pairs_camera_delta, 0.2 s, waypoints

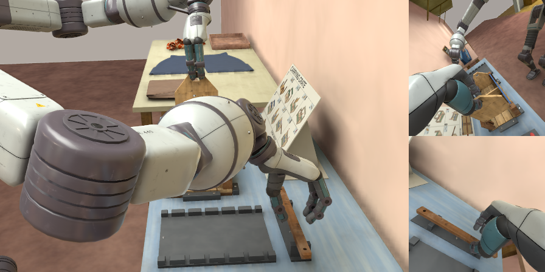R 198 166 1005, 8 92 38, 100 -10 1, 34, tips 22 31 153, 30 85 155, 5 85 154. L -24 -183 1350, 7 94 33, -1 -33 94, 2, tips 22 -47 153, 30 -69 154, 6 -69 154. Base. Camera 623, -3 -92 -38

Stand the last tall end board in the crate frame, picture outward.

R: position x=+0 y=+0 z=+0 grip=+1 thumb thumb_x=+0 thumb_y=+0 thumb_z=+0 index index_x=+0 index_y=-1 index_z=+0 middle middle_x=+0 middle_y=+0 middle_z=+0 | L: position x=+0 y=+13 z=+5 grip=-2 thumb thumb_x=+2 thumb_y=-15 thumb_z=-5 index index_x=+0 index_y=+8 index_z=-3 middle middle_x=+1 middle_y=+5 middle_z=-2
